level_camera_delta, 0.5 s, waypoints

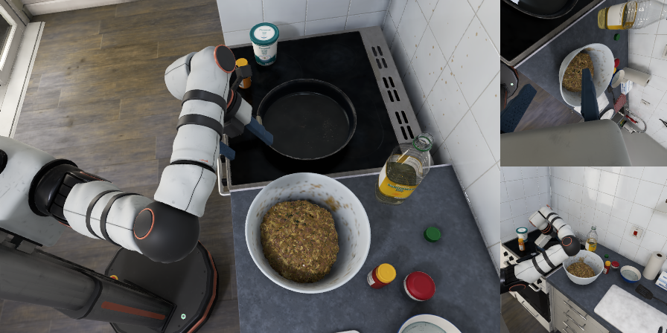R -21 602 377, 58 81 -12, 81 -58 -3, 96. Camera 860, -8 88 46, 100 9 0

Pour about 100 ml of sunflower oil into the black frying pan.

R557509498530550478500
